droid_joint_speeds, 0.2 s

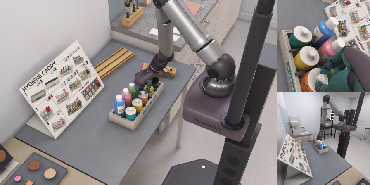R joints 10 54 -13 121 -73 -46 14, 422 -28 106, 1 1 -100, 71 71 2, 7, tips 15 32 124, 16 63 125, 7 45 62, -10 43 56, -22 42 51. Torso joints 813. Base. Camera -170 1067 1357, 35 -61 -71, -87 -49 0

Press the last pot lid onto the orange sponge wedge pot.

[-0.02, -0.26, -0.04, 0.11, -0.19, 0.04, 0.20, 0.88, 0.000, -0.022, 0.001, 0.000, 0.017, 0.001, 0.000, 0.000, 0.000, 0.000, 0.000, 0.000, 0.000, 0.000, 0.000, 0.001, 0.000, 0.000, 0.00]
